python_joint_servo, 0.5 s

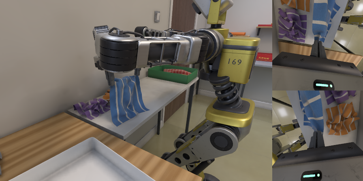R joints 91 2 -83 91 -89 87 -3, 374 107 183, 0 17 -98, 100 3 0, 2. L joints 95 79 -87 117 -78 90 -49, 364 310 182, 0 -17 -99, -100 -3 0, 2. Torso joints 335. Base. Camera -150 805 413, 57 -75 -35, -79 -61 1
right.servo_j([1.582, 0.041, -1.453, 1.588, -1.551, 1.515, -0.054])
right.gripper.move(0.002)
left.servo_j([1.655, 1.371, -1.526, 2.044, -1.365, 1.566, -0.855])
left.gripper.move(0.002)
torso.move(0.335)
base.move(0.000, 0.000, 0.000)

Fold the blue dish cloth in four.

right.servo_j([1.659, 0.254, -1.344, 1.765, -1.424, 1.626, -0.066])
right.gripper.move(0.000)
left.servo_j([1.819, 1.199, -1.514, 2.078, -1.241, 1.639, -0.620])
left.gripper.move(0.000)
torso.move(0.333)
